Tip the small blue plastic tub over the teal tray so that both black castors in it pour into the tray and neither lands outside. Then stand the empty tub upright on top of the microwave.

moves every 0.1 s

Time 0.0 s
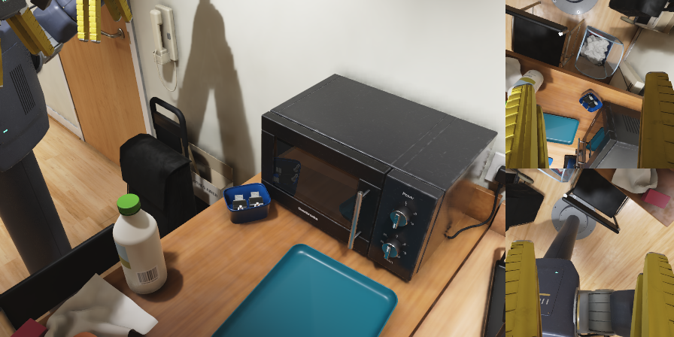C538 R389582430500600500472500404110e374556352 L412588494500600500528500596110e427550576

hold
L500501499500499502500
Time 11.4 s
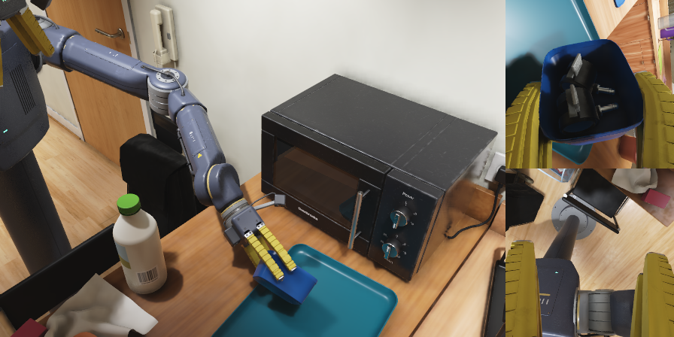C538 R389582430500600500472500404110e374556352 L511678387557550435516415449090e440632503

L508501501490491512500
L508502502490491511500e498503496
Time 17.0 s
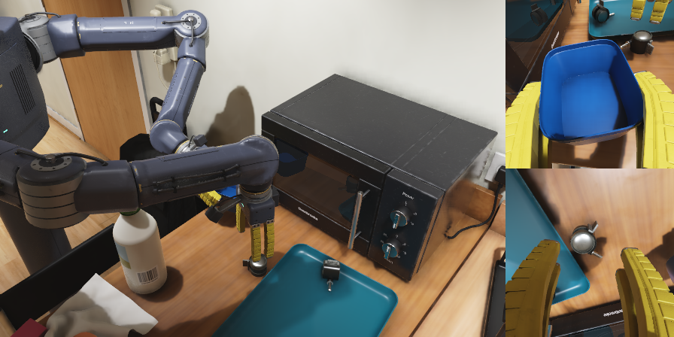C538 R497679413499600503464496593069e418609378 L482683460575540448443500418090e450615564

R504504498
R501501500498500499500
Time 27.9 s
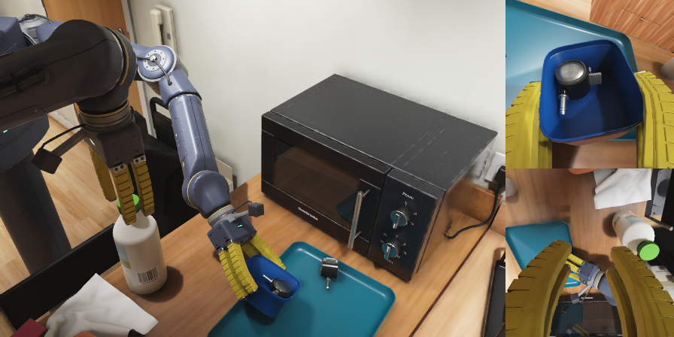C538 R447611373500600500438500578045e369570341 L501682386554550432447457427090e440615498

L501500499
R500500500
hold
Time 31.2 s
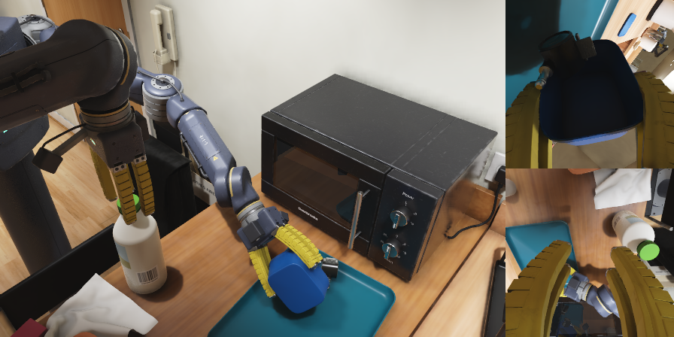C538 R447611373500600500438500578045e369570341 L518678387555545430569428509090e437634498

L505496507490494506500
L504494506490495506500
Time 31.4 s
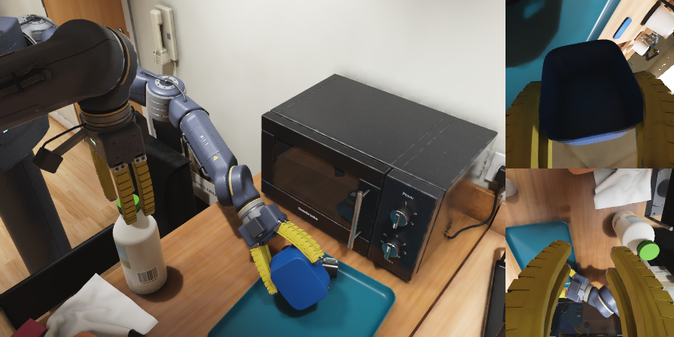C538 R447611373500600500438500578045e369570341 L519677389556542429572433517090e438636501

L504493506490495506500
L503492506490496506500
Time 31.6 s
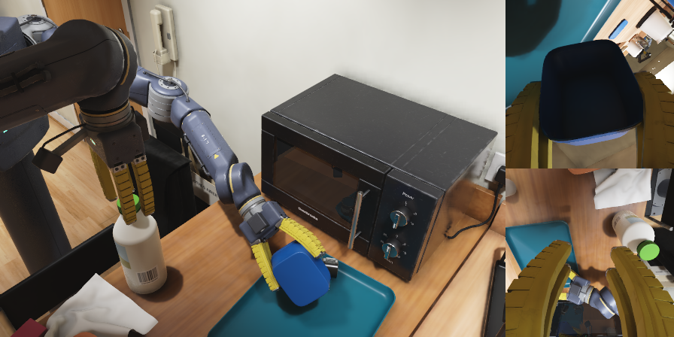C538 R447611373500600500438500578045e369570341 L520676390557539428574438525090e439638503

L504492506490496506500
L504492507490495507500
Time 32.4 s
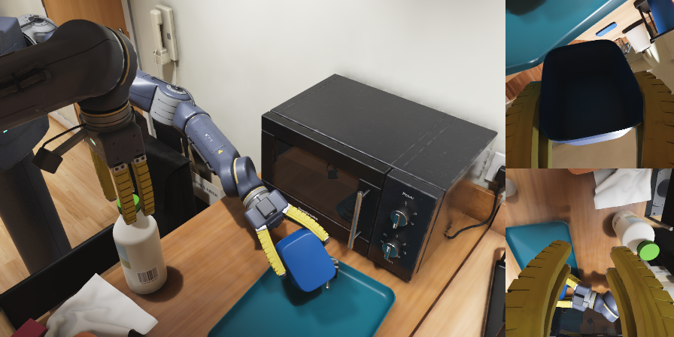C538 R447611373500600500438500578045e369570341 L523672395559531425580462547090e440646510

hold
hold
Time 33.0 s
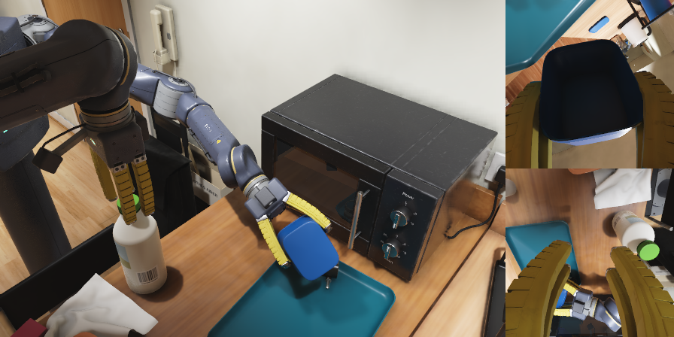C538 R447611373500600500438500578045e369570341 L524662397561531428575447540090e442642512

L505455510522504478500
L505454511524504476500
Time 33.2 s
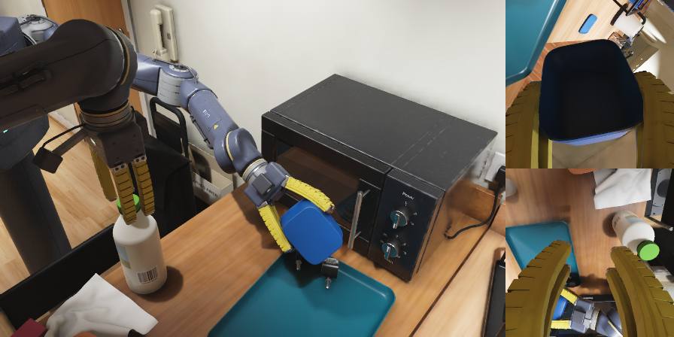C538 R447611373500600500438500578045e369570341 L525652399565533431565429528090e445634515

L506455511525505476500
L506457512526505477500
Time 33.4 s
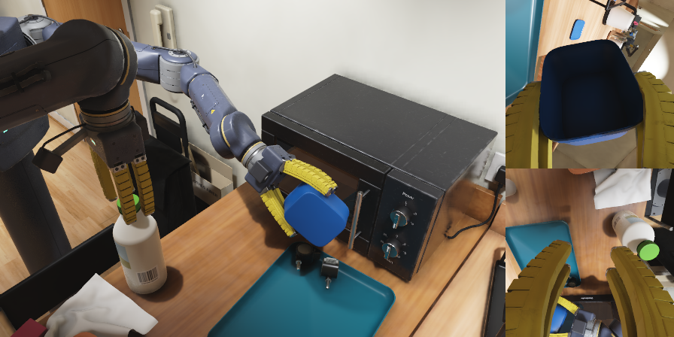C538 R447611373500600500438500578045e369570341 L526642402569533435551415510090e447624517

L506459512527504478500
L507460513528504478500
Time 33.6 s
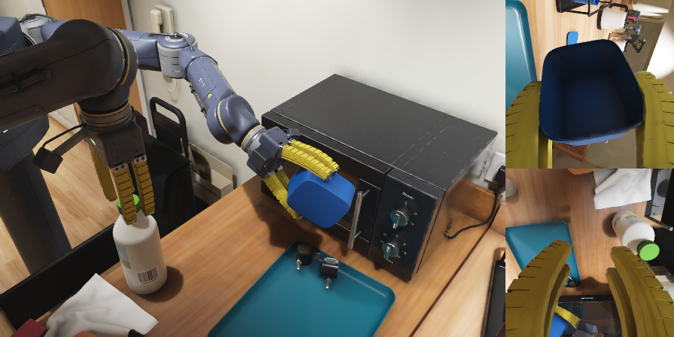C538 R447611373500600500438500578045e369570341 L528633404572534440536407490090e447613518

L508463516528505480500e498450502
L510465521528506481500e496451505
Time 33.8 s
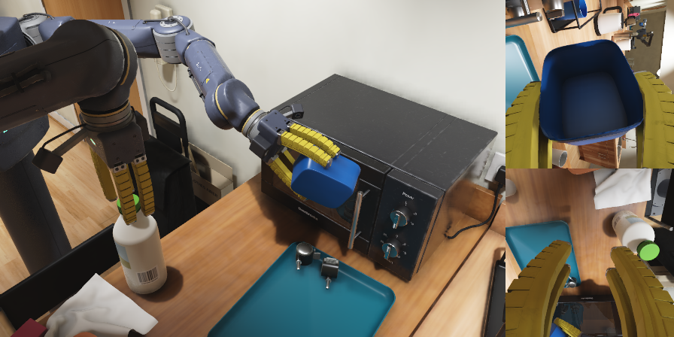C538 R447611373500600500438500578045e369570341 L529625408575535444520407469090e447603518

L512469526529506481500
L514475529530505482500
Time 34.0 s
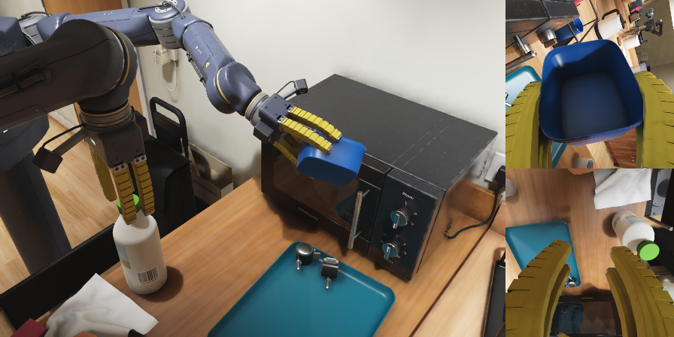C538 R447611373500600500438500578045e369570341 L532619414578536449505415448090e446593520

L517482533530505483500
L518488537530506484500
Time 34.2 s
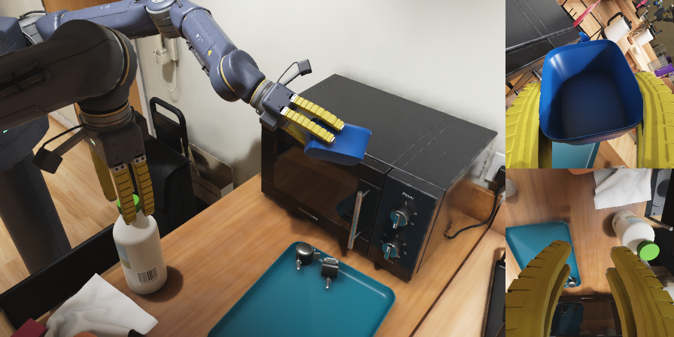C538 R447611373500600500438500578045e369570341 L536616422581537454493429430090e445586522

L519494540531507485500
L520497541532506486500
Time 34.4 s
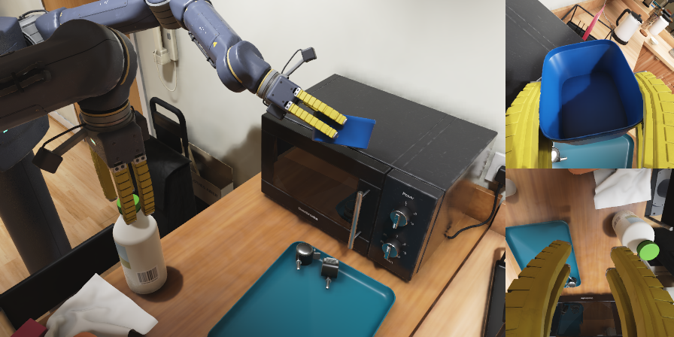C538 R447611373500600500438500578045e369570341 L540614431583538459482449416090e445582526

L521500543532506487500e497482513
L522502545531506488500e498485514
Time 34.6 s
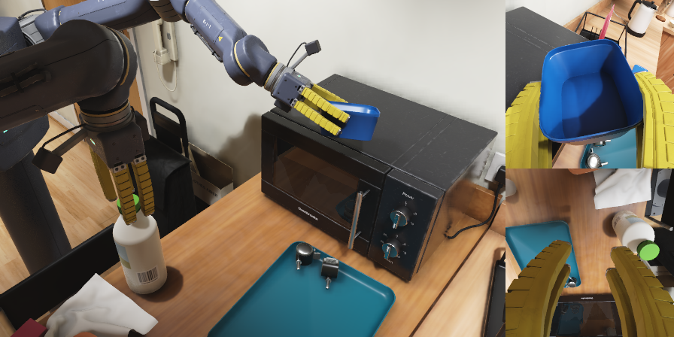C538 R447611372500600500438500578045e369570341 L545615440585539464474473407090e444578529

L524504549527506490500e500491519
L525505551521505493500e504501526
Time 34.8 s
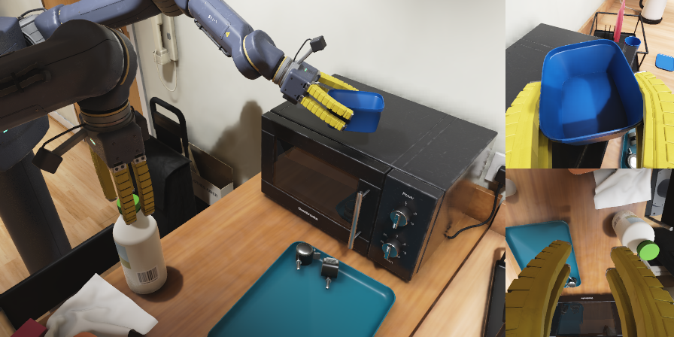C538 R447611373500600500438500578045e369570341 L550616451586540468468493405090e444576533

L524508548512502496500e507512531
L520512541
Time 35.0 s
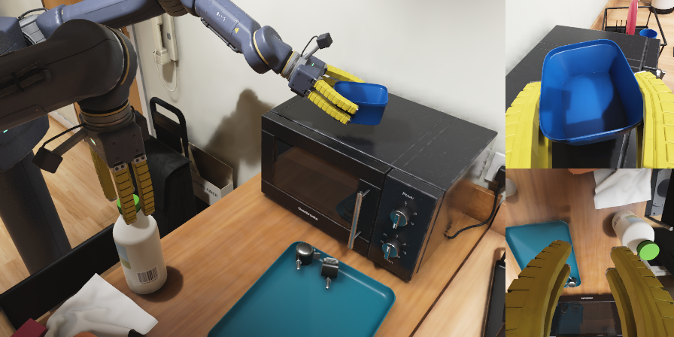C538 R447611373500600500438500578045e369570341 L555618461587540470467500405090e446578540

L516514532
L511515523
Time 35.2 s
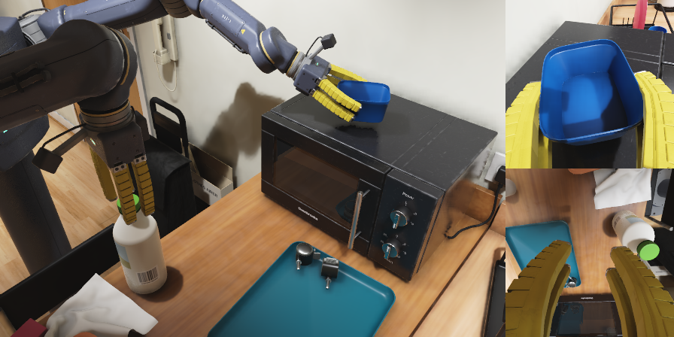C538 R447611373500600500438500578045e369570341 L558621468587540470467500405090e447581545

L507515514
L504514508
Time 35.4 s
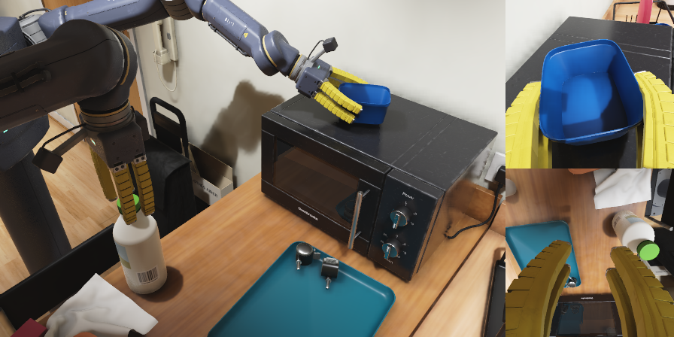C538 R447611373500600500438500578045e369570341 L559624470587540470467500405090e447583547

L502511503
L501508501
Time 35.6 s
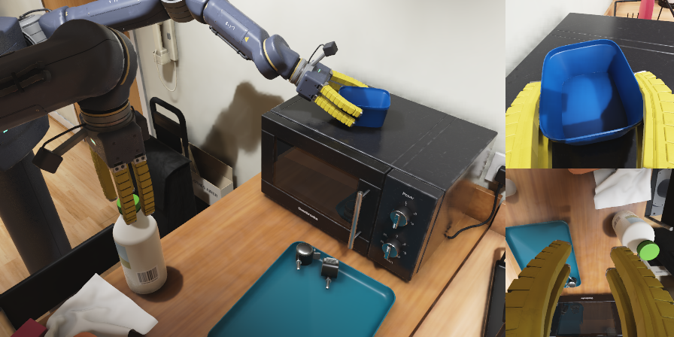C538 R447611373500600500438500578045e369570341 L560626471587540470468500405090e448585548

L500506501
L500504501
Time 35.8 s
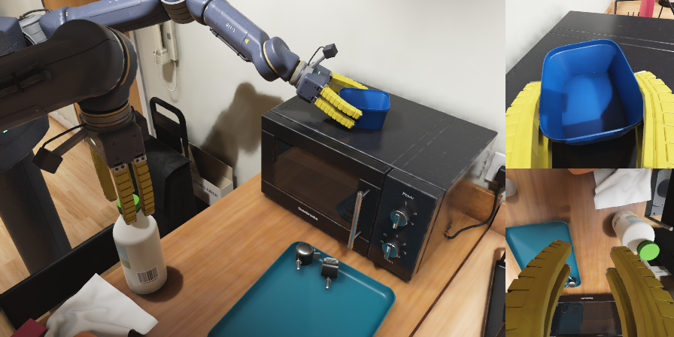C538 R447611373500600500438500578045e369570341 L560628471587540470468500405090e448586548

L500502500
hold
hold
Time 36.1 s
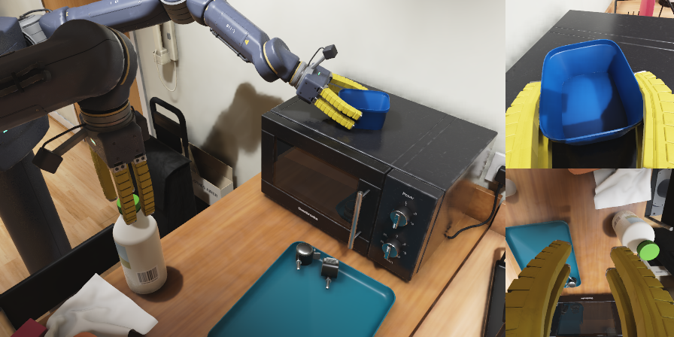C538 R447611373500600500438500578045e369570341 L560628471587540470468500405090e448586548

hold
L500500500500501500515
hold
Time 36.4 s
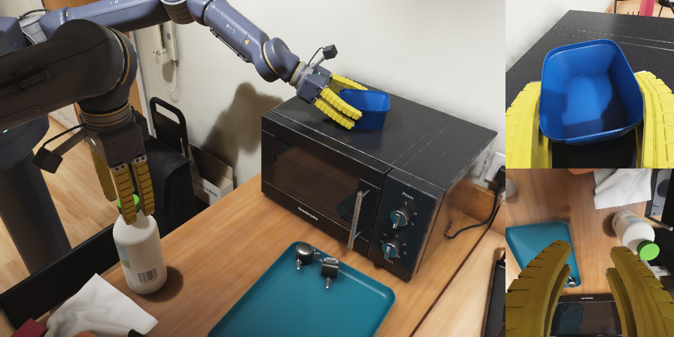C538 R447611373500600500438500578045e369570341 L560628471587540470467500406090e448586548

L500500501500500500500
hold
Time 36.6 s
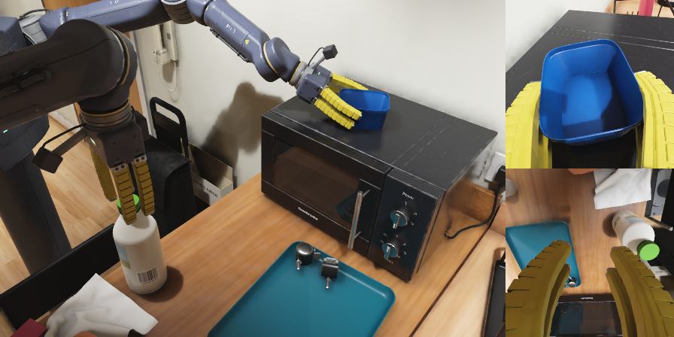C538 R447611373500600500438500578045e369570341 L560628471586540470467500406094e448586548

hold
hold
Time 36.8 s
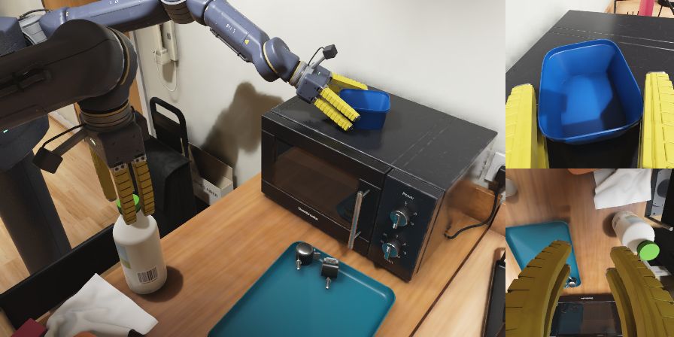C538 R447611373500600500438500578045e369570341 L560628471587540470467500406110e448586548

hold
hold
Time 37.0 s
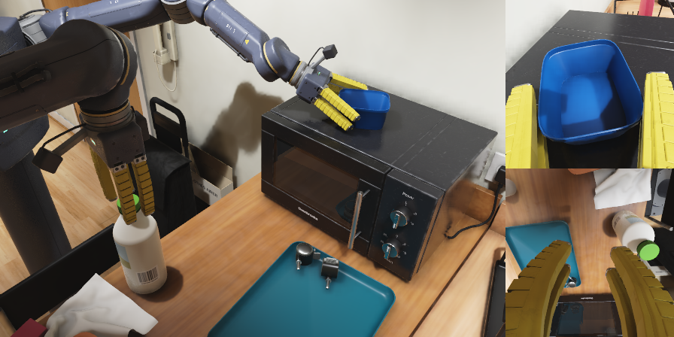C538 R447611373500600500438500578045e369570341 L560628471587540470467500406110e448586548

L496499501
L490497503
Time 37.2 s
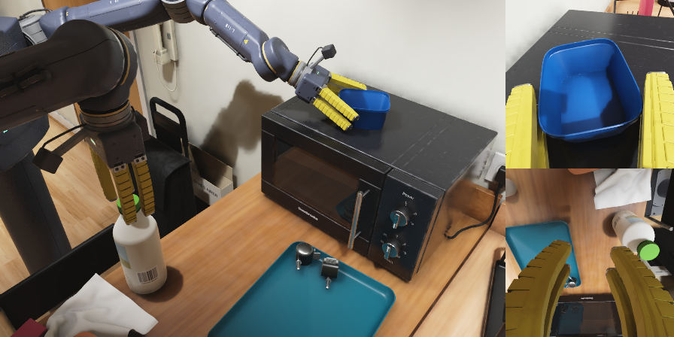C538 R447611373500600500438500578045e369570341 L558628471587540470467500406110e448586549

L479492507
L470488511
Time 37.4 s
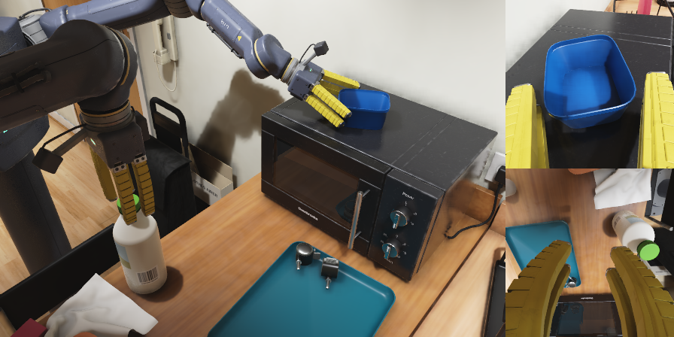C538 R447611373500600500438500578045e369570341 L553626473587540470467500406110e447584553

L464482513
L461478514
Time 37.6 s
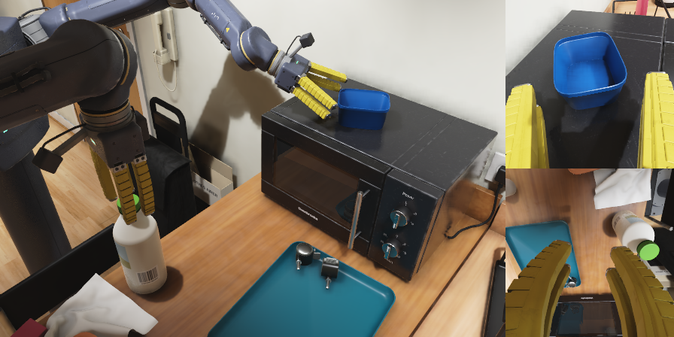C538 R447611373500600500438500578045e369570341 L545621476587539470467500406110e446580561

L460474514
L462473514e484471526
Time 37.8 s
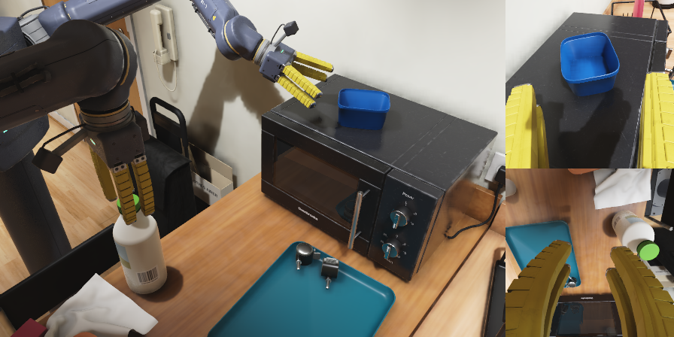C538 R447611373500600500438500578045e369570341 L536616479587539470467500406110e443575568

L470478510
L480486506
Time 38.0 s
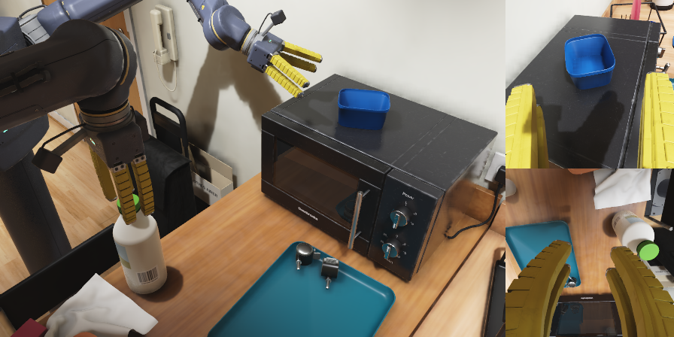C538 R447611373500600500438500578045e369570341 L530611481587539470467500406110e439569572

L491494503
hold
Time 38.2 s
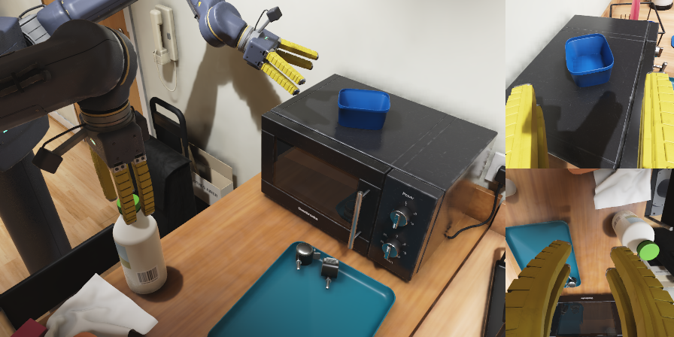C538 R447611373500600500438500578045e369570341 L529610482587540470467500406110e438567574

hold
hold
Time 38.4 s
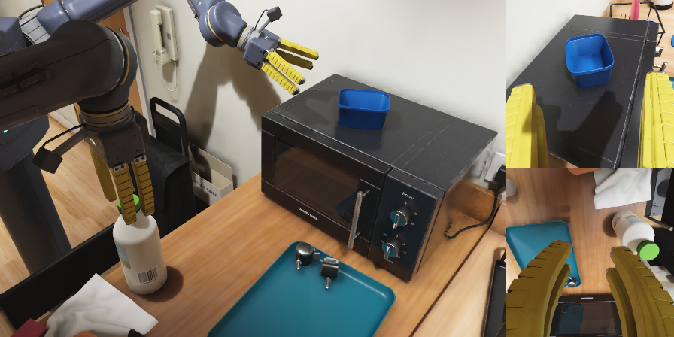C538 R447611373500600500438500578045e369570341 L529610482587540470467500406110e438567574

hold
hold
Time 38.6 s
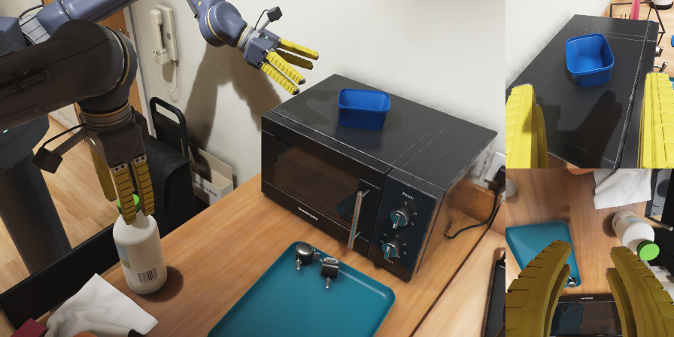C538 R447611373500600500438500578045e369570341 L529610482587540470467500406110e438567574

hold
hold
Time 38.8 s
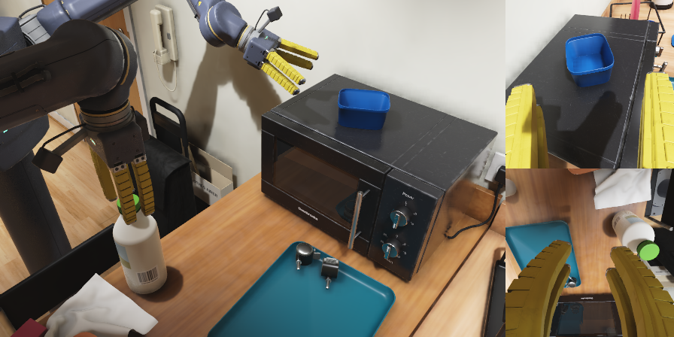C538 R447611373500600500438500578045e369570341 L529610482587540470467500406110e438567574

hold
hold
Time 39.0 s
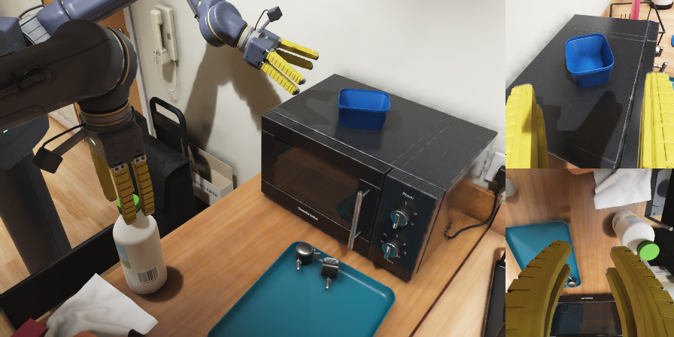C538 R447611373500600500438500578045e369570341 L529610482587540470467500406110e438567574

done
